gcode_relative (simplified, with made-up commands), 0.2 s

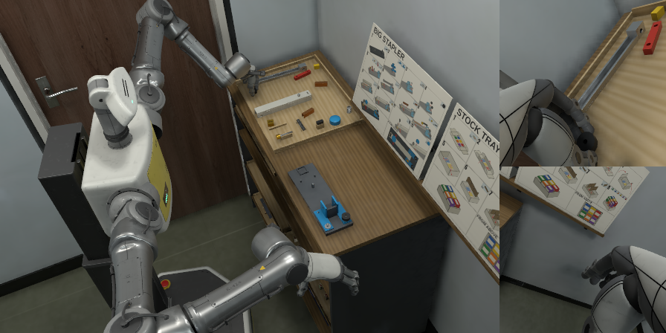R 532 -420 254, 0 0 -100, 100 -1 0, 104, tips 9 -10 133, 25 112 135, 7 113 135, -11 113 131. L 426 645 25, 0 0 -100, -22 -97 0, 20, tips 15 -31 134, 26 -67 136, 7 -67 135, -11 -44 63. Base. Camera 442 -1109 1428, -4 69 -72, 99 -9 -13

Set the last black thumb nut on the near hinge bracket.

T1 G91 G1 X0.2 Y0.3 Z0.0
T2 G91 G1 X1.0 Y-2.0 Z20.9 A0.2 B0.0 C-0.5 S5.1
T2 M100 (thumb) 0.0 -0.8 -1.0
T2 M100 (ring) 0.0 -0.4 -1.0
